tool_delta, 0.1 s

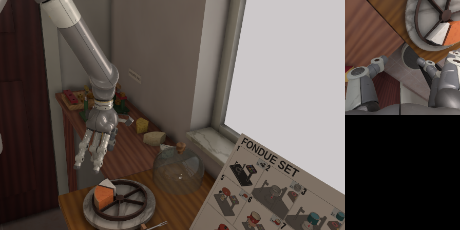R -193 597 900, -1 100 -4, -26 -4 -97, 78, tips 0 -52 176, 30 118 163, 0 50 178, -30 124 157. Camera 1591, 4 43 90, 100 -8 0

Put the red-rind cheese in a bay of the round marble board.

R475450498501501462501t500500500i500507494m500500500r500501499
